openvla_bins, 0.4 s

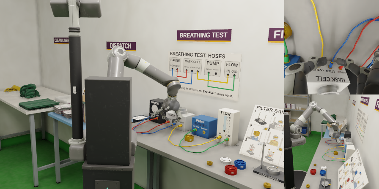R 191 180 1836, -1 88 47, -87 -24 43, 24, tips 0 -25 158, 30 124 157, 0 23 160, -30 123 159. Base. Camera 616, 1 -98 -19

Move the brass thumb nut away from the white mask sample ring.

150 139 56 127 96 103 65 128 126 128 128 128 128 128 130 128 128 128 127 128 128 128
